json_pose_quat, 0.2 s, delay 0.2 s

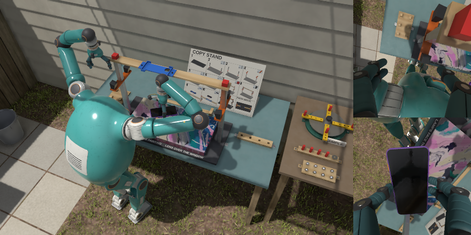R 296 -203 1047, -4 4 -100, 66 75 1, 70, tips 0 -48 145, 12 40 147, -12 40 146. L 247 225 1212, 9 4 -99, 43 -90 0, 104, tips 0 62 145, 12 -60 147, -12 -60 147. Base. Camera -563 -1048 2346, 50 43 -75, 61 -79 -4
{"right": {"position": [0.296, -0.203, 1.047], "rotation": [0.028, -0.352, -0.935, -0.013], "gripper": 0.070, "thumb": [0.000, -0.048, 0.145], "index": [0.012, 0.040, 0.147], "middle": [-0.012, 0.040, 0.146]}, "left": {"position": [0.247, 0.225, 1.212], "rotation": [0.010, -0.973, -0.223, -0.051], "gripper": 0.104, "thumb": [0.000, 0.062, 0.145], "index": [0.012, -0.060, 0.147], "middle": [-0.012, -0.060, 0.147]}, "base": [0.000, 0.000, 0.000]}

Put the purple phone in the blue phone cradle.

{"right": {"position": [0.275, -0.177, 1.143], "rotation": [0.029, -0.416, -0.909, -0.015], "gripper": 0.055, "thumb": [0.000, -0.024, 0.142], "index": [0.012, 0.022, 0.144], "middle": [-0.012, 0.019, 0.143]}, "left": {"gripper": 0.105}}
